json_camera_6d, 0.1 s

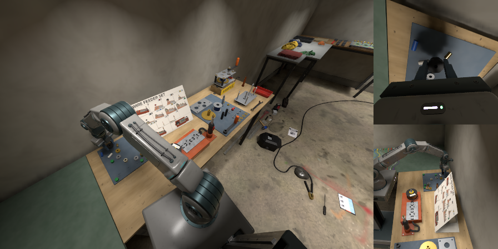R -507 141 822, -1 68 74, 41 -67 62, 39. Base. Camera 765, 0 -68 -73
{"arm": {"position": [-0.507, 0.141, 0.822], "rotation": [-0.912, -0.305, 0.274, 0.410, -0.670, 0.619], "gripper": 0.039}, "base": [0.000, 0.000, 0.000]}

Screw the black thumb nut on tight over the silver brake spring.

{"arm": {"position": [-0.456, 0.127, 0.798], "rotation": [-0.893, -0.328, 0.307, 0.449, -0.659, 0.603], "gripper": 0.024}, "base": [0.000, 0.000, 0.000]}
